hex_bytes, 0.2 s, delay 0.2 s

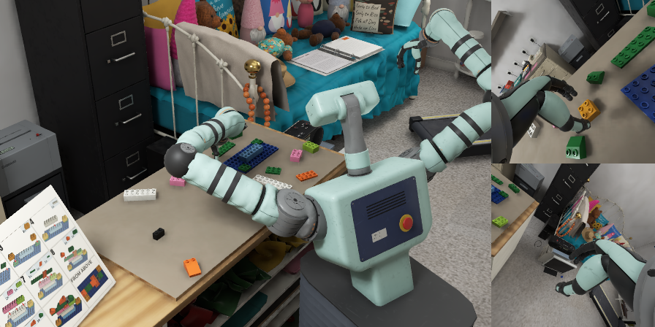R 523 793 1864, 0 100 0, -54 0 84, 50, tips 13 8 104, 20 70 105, 5 71 105. L -129 1033 1676, 0 100 -1, 86 0 -52, 50, tips 12 -8 104, 20 -70 105, 5 -70 105. Base. Camera 1092, 0 53 85, 100 1 0

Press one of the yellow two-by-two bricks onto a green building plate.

80080080080080080062080080080080080080080080080080F8008A27EB8137E4B048007A7801800863800800863800800800800
